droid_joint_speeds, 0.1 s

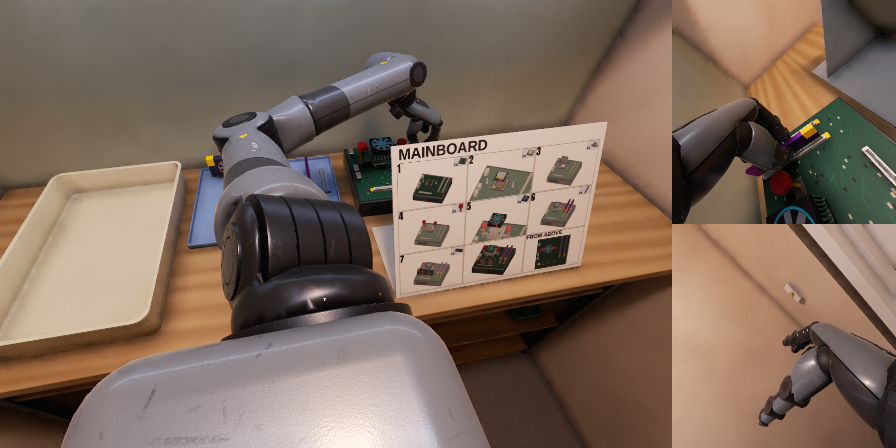R joints -3 30 35 138 -134 53 -93, 513 -296 404, 79 61 -4, 61 -79 8, 96, tips 17 -13 122, 29 106 123, 6 107 125, -18 107 121. L joints -25 70 32 84 90 -60 -30, 405 694 104, 3 1 -100, -100 4 -3, 0, tips 16 -39 123, 24 -56 125, 6 -56 124, -13 -42 57. Torso joints 647. Head 79 49. Camera 65 77 579, 13 64 -75, 98 -19 0

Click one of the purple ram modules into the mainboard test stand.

[-0.01, 0.00, 0.01, 0.01, 0.00, 0.00, 0.00, 0.00, 0.000, 0.000, 0.000, 0.000, 0.000, 0.000, 0.000, 0.000, 0.000, 0.000, 0.000, 0.000, 0.01, -0.03, -0.01, -0.02, 0.01, 0.01, -0.04, 1.00, 0.000, 0.000, 0.000, 0.000, 0.000, 0.000, 0.000, 0.000, 0.000, 0.000, 0.000, 0.000, 0.000, 0.00, 0.00]
